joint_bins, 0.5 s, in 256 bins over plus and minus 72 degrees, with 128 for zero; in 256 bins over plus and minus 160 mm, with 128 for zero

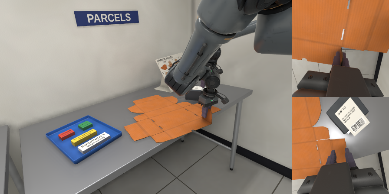R joints 73 43 -91 92 -67 -23 136, 542 -243 140, 24 -1 -97, -3 -100 0, 30. L joints 42 -4 -72 67 -76 -59 138, 404 -92 33, 17 0 -99, -9 -100 -1, 6. Torso joints 524. Base. Camera -153 585 490, 81 -46 -36, -52 -85 -9

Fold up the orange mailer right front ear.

128 128 128 128 128 128 128 82 126 126 129 127 127 125 135 0 128 128 128 128
